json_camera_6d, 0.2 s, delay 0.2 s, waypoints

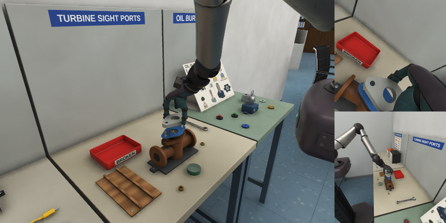R 30 25 760, 1 92 40, -73 -27 63, 66, tips 14 10 124, 23 92 128, 6 89 125, -10 43 56, -22 42 51. Base. Camera 505, -1 -92 -40
{"arm": {"position": [0.030, 0.025, 0.760], "rotation": [-0.689, 0.299, -0.660, -0.725, -0.267, 0.635], "gripper": 0.066, "thumb": [0.014, 0.010, 0.124], "index": [0.023, 0.092, 0.128], "middle": [0.006, 0.089, 0.125], "ring": [-0.010, 0.043, 0.056], "little": [-0.022, 0.042, 0.051]}, "base": [0.000, 0.000, 0.000]}

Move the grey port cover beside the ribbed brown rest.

{"arm": {"position": [0.020, 0.021, 0.752], "rotation": [-0.688, 0.300, -0.661, -0.726, -0.267, 0.634], "gripper": 0.052, "thumb": [0.016, 0.041, 0.119], "index": [0.022, 0.086, 0.128], "middle": [0.006, 0.071, 0.122], "ring": [-0.010, 0.042, 0.056], "little": [-0.021, 0.042, 0.050]}, "base": [0.000, 0.000, -0.001]}
